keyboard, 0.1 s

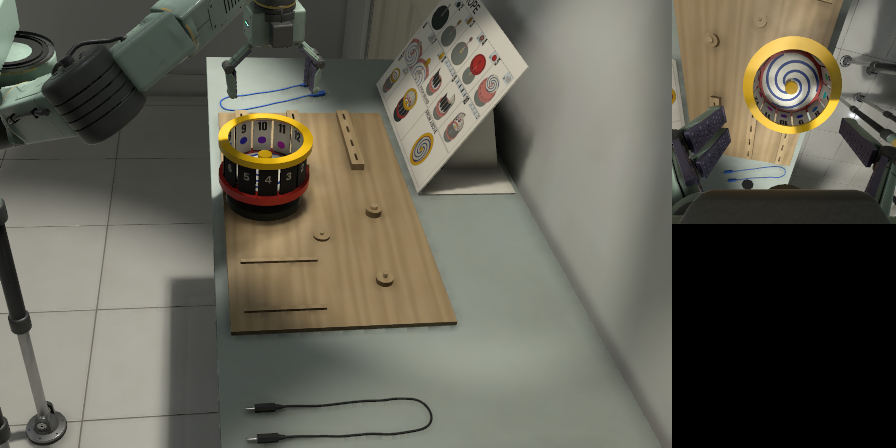R -50 610 1119, 1 100 1, -94 1 -35, 120. Base. Camera 826, 5 61 79, 100 -9 0

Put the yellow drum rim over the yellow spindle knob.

esc
